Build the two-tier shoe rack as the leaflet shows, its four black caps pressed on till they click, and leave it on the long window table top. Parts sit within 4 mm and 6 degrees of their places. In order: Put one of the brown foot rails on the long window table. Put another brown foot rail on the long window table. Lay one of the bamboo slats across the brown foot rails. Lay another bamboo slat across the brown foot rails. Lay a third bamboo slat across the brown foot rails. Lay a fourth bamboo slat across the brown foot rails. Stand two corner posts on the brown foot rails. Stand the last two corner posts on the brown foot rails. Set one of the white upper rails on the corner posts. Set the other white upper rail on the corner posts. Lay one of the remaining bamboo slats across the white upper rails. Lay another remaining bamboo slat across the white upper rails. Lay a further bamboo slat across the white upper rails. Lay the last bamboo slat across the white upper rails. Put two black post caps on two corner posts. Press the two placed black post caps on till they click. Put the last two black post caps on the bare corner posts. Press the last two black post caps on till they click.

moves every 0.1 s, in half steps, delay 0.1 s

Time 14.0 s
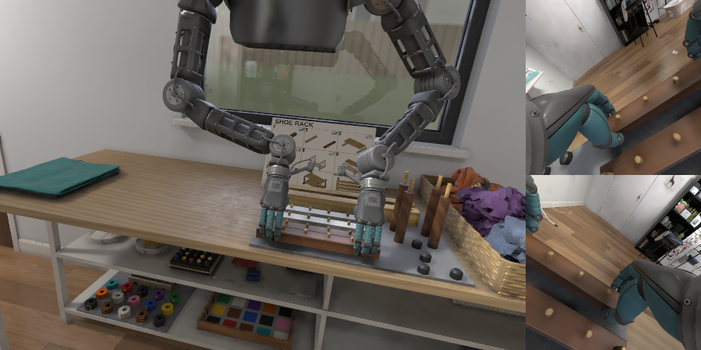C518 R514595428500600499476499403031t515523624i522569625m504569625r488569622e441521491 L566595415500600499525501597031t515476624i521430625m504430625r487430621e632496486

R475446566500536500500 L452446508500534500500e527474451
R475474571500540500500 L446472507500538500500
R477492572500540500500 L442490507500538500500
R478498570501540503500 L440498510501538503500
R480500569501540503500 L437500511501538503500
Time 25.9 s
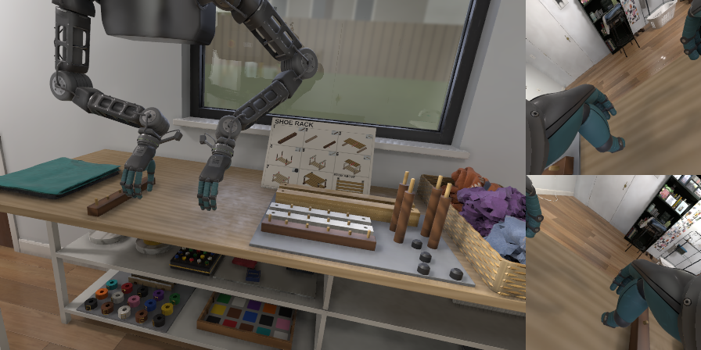C518 R415591468501600500476500403046t515516624i521577625m504577625r487578622e337522527 L467591456501600500524500597046t514484624i521422625m504423625r487423621e531490526

B500514500
B500525500
R505500498 B500535500
B500544500
B500551500
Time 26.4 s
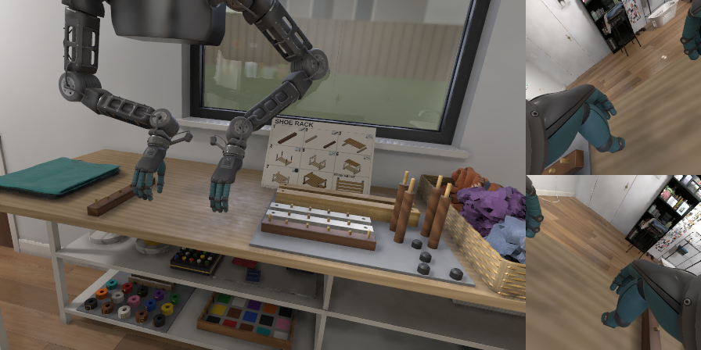C518 R426591466501600500476500403046t515516624i521577625m504577625r487578622e346522525 L477591454501600500524500597046t514484624i521422625m504423625r487423621e539490524

B501558500
B501564500
B500569501
B500571501
B501573500
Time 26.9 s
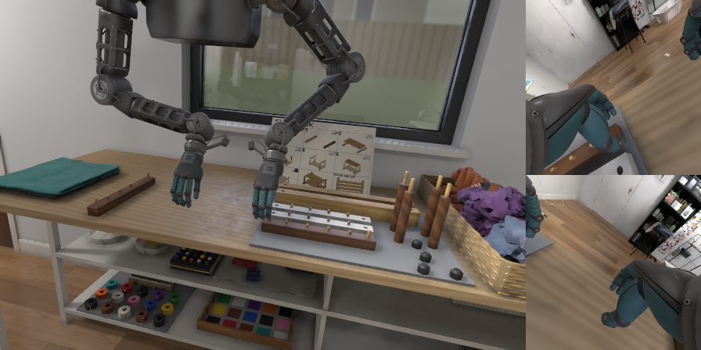C518 R457591458502600500476500403046t515516624i521577625m504577625r487578622e375522518 L509591447501600500524500597046t514484624i521422625m504423625r487423621e569490517

B501573500
B500572500
B500568500
B501564500
B501559500
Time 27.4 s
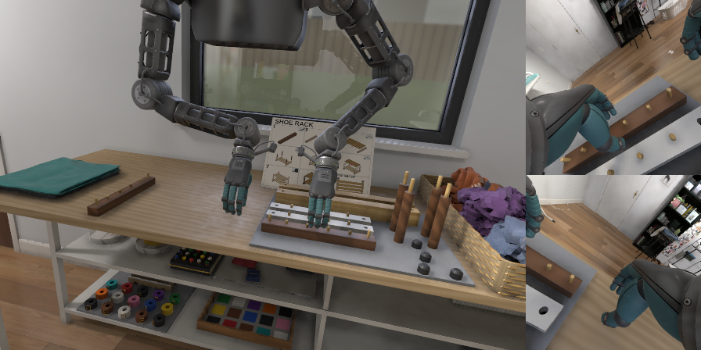C518 R493591450502600500476500403046t515516624i521577625m504577625r487578622e411522509 L544591438501600500524500597046t514484624i521422625m504423625r487423621e605490509

L498500499 B500553500
B500545500
B501536501
B501527501
B500517500
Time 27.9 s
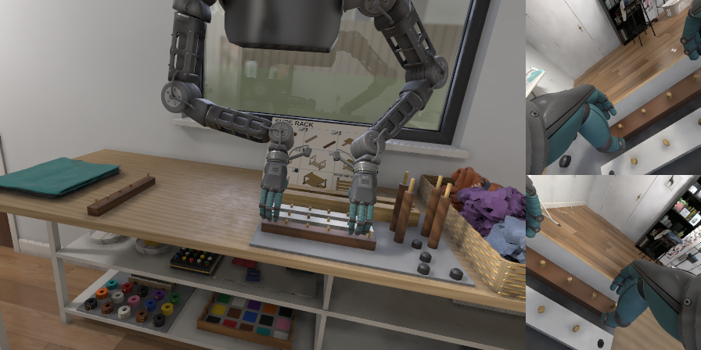C518 R516591444501600500477500403046t515516624i521577625m504577625r487578622e436522503 L568591432501600500524500597046t514484624i521422625m504423625r487423621e630490503

hold
hold
hold
R495520497499500502500t500504500i500498500r500499500 L496520495499500502500t501499500i500501500m500501500 B500501500
R495540493t500510499i500495500m500498500 L493538492496500503500
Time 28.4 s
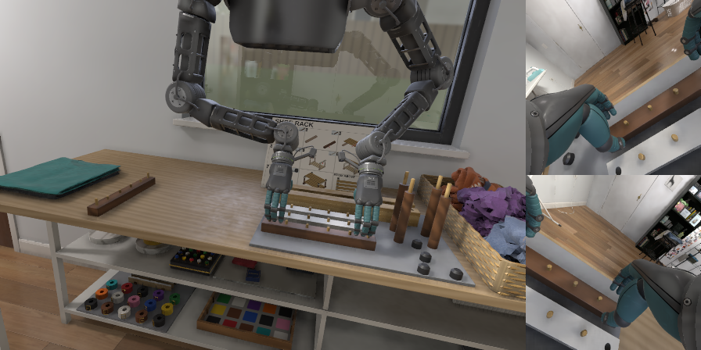C518 R518591443501600500476500403046t515516624i521577625m504577625r487578622e440522502 L570591431501600500524500597046t514484624i521422625m504423625r487423621e634490502

R494546494499500502500t500501500i500499500m500499500 L491546491
R496540498i500501500 L495540497
R497526501t500496500 L499524497
R501508498498500499500t500498500
L500500500
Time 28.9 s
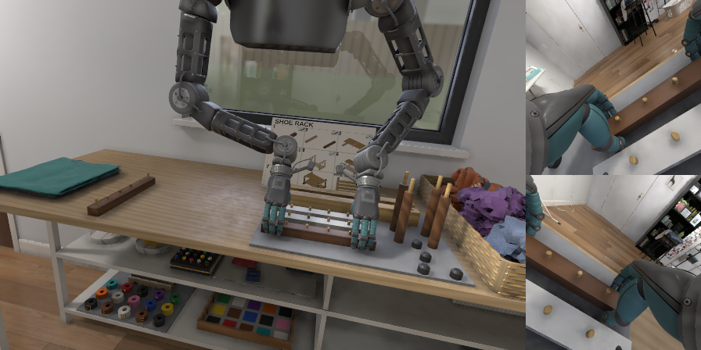C518 R518600442500600499476499403043t515518624i521576625m504576625r487577622e443522501 L569600430500600498524502597045t515483624i521423625m504424625r487423621e628496503

R500500500
Rt500505500i500495500m500496500r500495500 Lt500495500i500505500m500505500r500505500
hold
Ri500495500m500496500r500495500 Lt500495500i500505500m500505500r500505500
Rt500503500i500495500m500496500r500495500 Lt500501500i501505500m500505500r500505500
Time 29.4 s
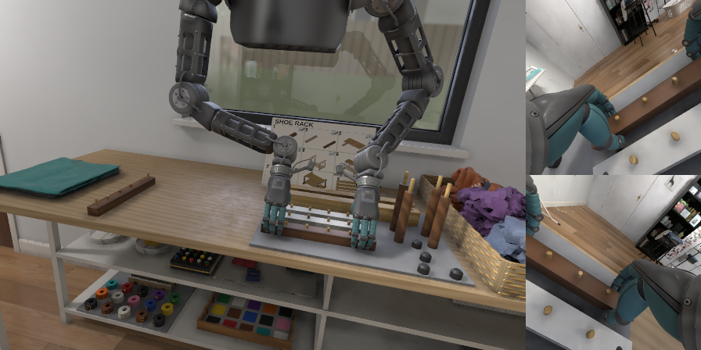C518 R518600442500600498476499403035t515521624i521572625m504572625r487573622e443522501 L569600430500600498524502597037t515480624i520428625m504428625r487427621e628496503

Rt500499500i499500500m500496500r500495500 Li501505500m500505500r500505500
Ri500501500m500496500r500495500 Li500506500m500502500r500505500
Rt500505499i500497499m501500500r500499500 Li500506500m500499500r500505500
Rt501515497i500492498m500499499r500498499 Lt500493499i500502499m500501499r500505500
Rt502523495i500488498m500497499r500497499 Lt501484497i500505498m501504499
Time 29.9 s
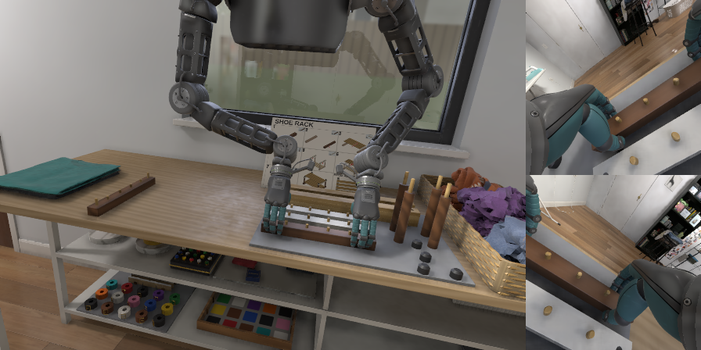C518 R518600442500600498476499403033t515521624i521569625m504569625r487569622e443522501 L569600430500600498524502597035t515482625i521434626m504431625r487434622e628496503

Rt502522494i500489497m500495498 Lt501476495i499509497m501507498
Ri500488497 Lt501477495i499510497r501504499
Ri499488497 Lt501477495i499512497m500506499
Rt502521495m500495499 Lm500506498r501505498
hold
R500496500 L500496500t502477494
R498474504500504500500 L498476499500502500500
R493452512500508500500e487498511 L492454498500506500500
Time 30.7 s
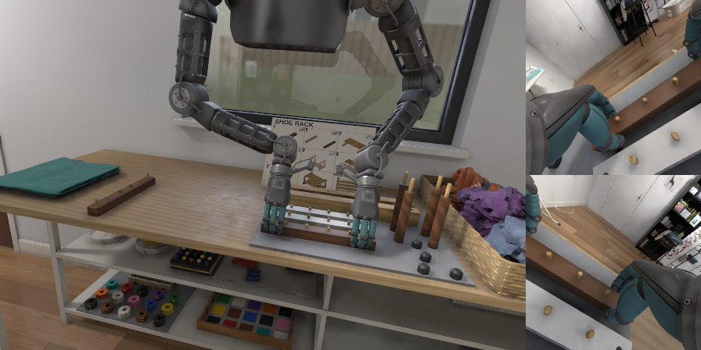C518 R518600442500600498477499403031t515523624i521568625m504569625r487569622e443522501 L569600430500600498524501597031t515480624i521434625m504434625r487434622e628496503

R485450531500520500500e488498525 L475450495500518500500
R476464548502532501500 L455460494500530500500
R472472560502538501500 L444470494500538500500
R472476560500540500500 L441476495502540501500
R474482559499540502500 L437482498502538501500
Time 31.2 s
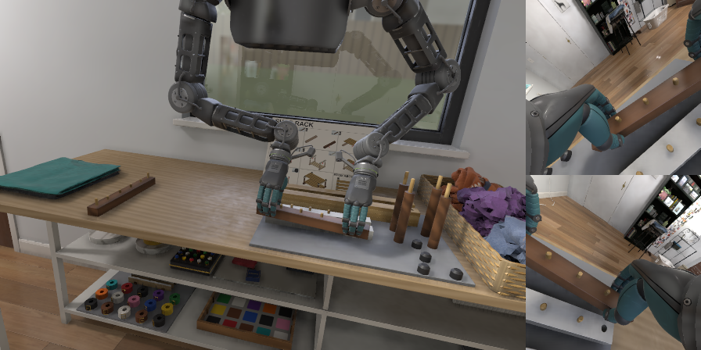C518 R513590451500600499458499409031t515523624i521568625m504569625r487569622e441522509 L561590429500600498543501590031t515479624i521434625m504434625r488434622e636492493

R477490558501540503500 L436488499500538500500
R480494557502540501500 L436494501499538502500
R482498554500540500500e516494536 L434498500501540503500
R483502552500540500500 L430500503502540501500
R484504550499540502500 L427502503500538500500
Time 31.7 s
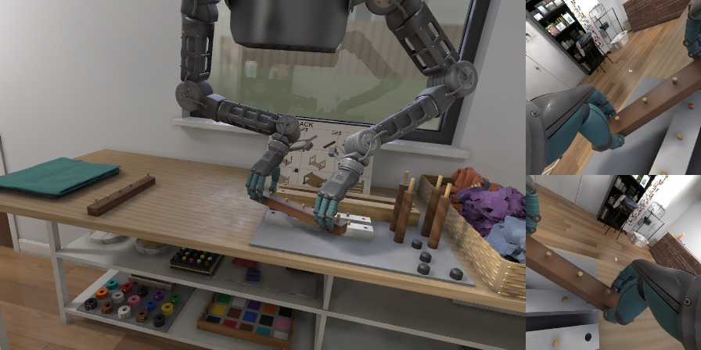C518 R507587466500600499429499429031t515523624i521568625m504569625r487569622e444520521 L545587429499600499571501570031t515479624i521434625m504434625r488434622e636495476

R486504550502540501500 L427502508500538500500
R488504546502540501500 L426502510502538501500
R490504543500540500500 L426502510502538501500
R490504543499540502500 L423504512502538501500
R491504541502540501500 L422504517500540500500
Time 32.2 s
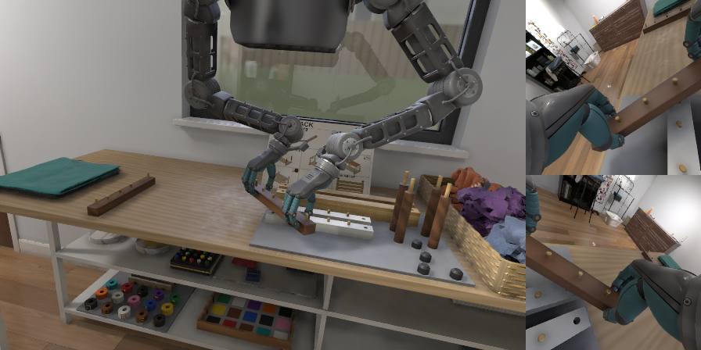C518 R504589478499600499409499458031t515523624i521568625m504569625r487569622e449518531 L526588431499600500591501542031t515479624i521434625m504434625r488434622e628501460

R491504536502540501500e522492521 L422502517499540502500e444518432
R492504535500540500500 L420502520502538501500
R492506532500540500500 L421504523502538501500
R493512530502540501500 L421512527500538500500
R494520527502538501500 L424520527500538500500
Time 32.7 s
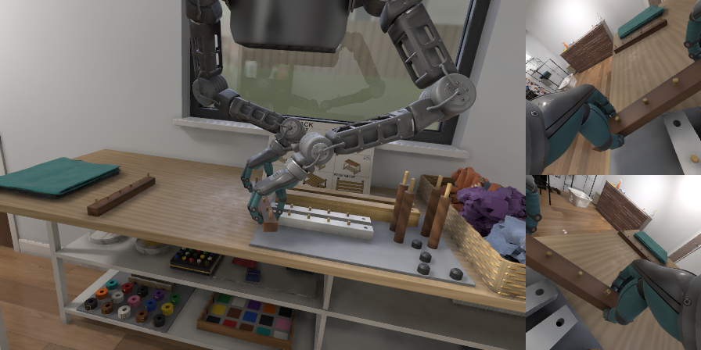C518 R501590488499600500400499492031t515523624i521568625m504569625r487569622e455515537 L506589436499600501600501508031t515479624i521434625m504434625r488434622e613506443

R495526522500538500500 L426524527502536501500t501477494i500511497r500504499
R494530519500536500500 L430528528502534501500
R495532513500526500500 L450532520500524500500
R498532508500514500500 L471532511500514500500
R500522504 L491522504
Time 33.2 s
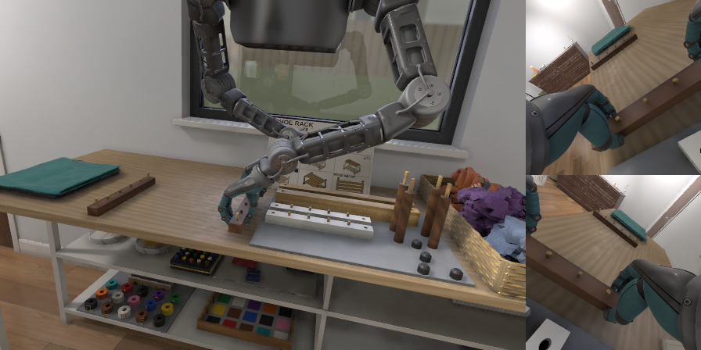C518 R500597493499600501403499523031t515523624i521568625m504569625r487569622e462514540 L488596442499600501597501477031t515479624i521434625m504434625r487434622e592509433

hold
R500500500
hold
hold
R500504500 L500502500
R500508500 L500506500
